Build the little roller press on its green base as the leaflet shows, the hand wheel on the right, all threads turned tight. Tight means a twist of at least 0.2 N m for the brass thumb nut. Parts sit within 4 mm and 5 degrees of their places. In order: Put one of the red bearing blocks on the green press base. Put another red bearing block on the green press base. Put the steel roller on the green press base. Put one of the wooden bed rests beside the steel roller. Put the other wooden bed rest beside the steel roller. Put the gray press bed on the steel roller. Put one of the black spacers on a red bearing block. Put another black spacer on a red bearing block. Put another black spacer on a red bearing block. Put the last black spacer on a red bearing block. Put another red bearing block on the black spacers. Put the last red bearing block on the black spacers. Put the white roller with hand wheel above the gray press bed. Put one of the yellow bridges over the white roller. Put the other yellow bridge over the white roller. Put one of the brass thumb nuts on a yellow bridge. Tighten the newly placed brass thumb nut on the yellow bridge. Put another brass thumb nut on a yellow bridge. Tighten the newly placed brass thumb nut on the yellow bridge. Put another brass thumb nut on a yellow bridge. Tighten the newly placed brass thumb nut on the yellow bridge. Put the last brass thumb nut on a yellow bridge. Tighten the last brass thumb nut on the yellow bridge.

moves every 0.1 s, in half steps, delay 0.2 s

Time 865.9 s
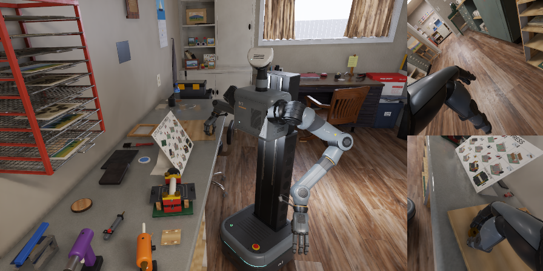C523 R511698708500600500418500442020t516527624i525563625m506562624r487540566e591651663 L601733469500600500518500598096t517513622i529394623m506393625r482393621e670642540

R500474500i499489497m500489496r500500497
R500468500r500500497
R500460500i499488496
R500458500m500489495r500500497
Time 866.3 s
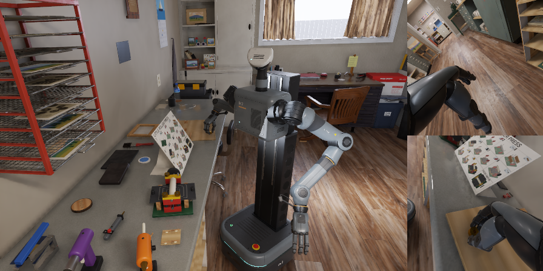C523 R511693708500600500418500442017t516529624i525564625m506562625r487540562e591650663 L601733469500600500518500598096t517513622i529394623m506393625r482393621e670642540

R500472500
Rt503521493i499489496r500501497
hold
hold
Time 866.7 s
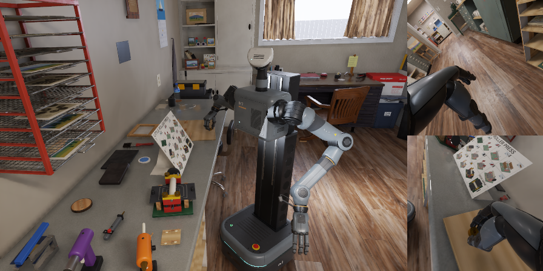C523 R511687708500600500418500442017t516529624i525564625m506562625r487541559e592648665 L601733469500600500518500598096t517513622i529394623m506393625r482393621e670642540

Rr500501498
R498494499
R487472494500496500500
R473446486501490498500
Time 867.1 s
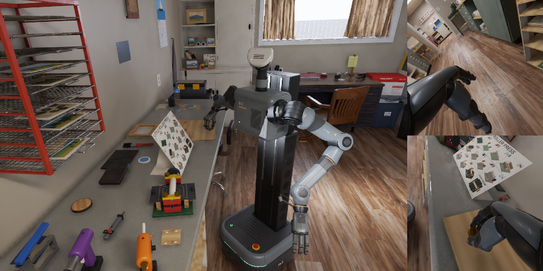C523 R511687708500600500418500442017t517529624i525564624m506562625r487542557e592648665 L601733469500600500518500598096t517513622i529394623m506393625r482393621e670642540

R456430468499480497500
R441422450498470496500
R435428430496466495500
R434436415496464495500t503524492i499488496m500488495r500501500
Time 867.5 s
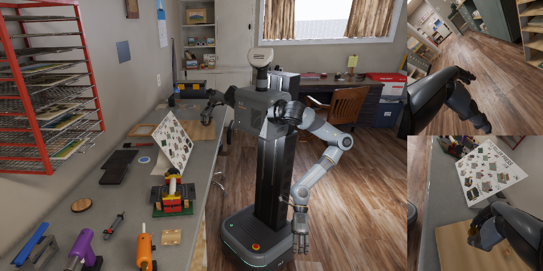C523 R501672702502600500428501431017t517529624i525564624m506562625r486542556e588644674 L601733469500600500518500598096t517513622i529394623m506393625r482393621e670642540

R440446402494462494500t503527490i499486495m500487494
R445454394494462494500t503529489i499485495m500486494
R450462390494464494500
R453470385494464494500
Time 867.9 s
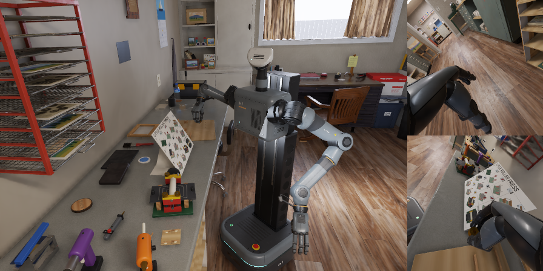C523 R488660681506600498450502413017t516529624i525564624m506562625r486543556e575642686 L601733469500600500518500598096t517513622i529394623m506393625r482393621e670642540

R457476382493464496500
R461482380493464496500
R465486378492464498500
R468490375492466498500
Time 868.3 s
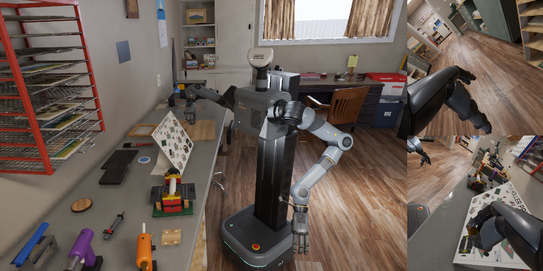C523 R478655655512599497476500403017t516530624i525564624m506562625r486543556e555641693 L601733469500600500518500598096t517513622i529394623m506393625r482393621e670642540

R471494375493468500500
R474496374493468503500
R477500373493468503500
R479504373494470506500e393478479
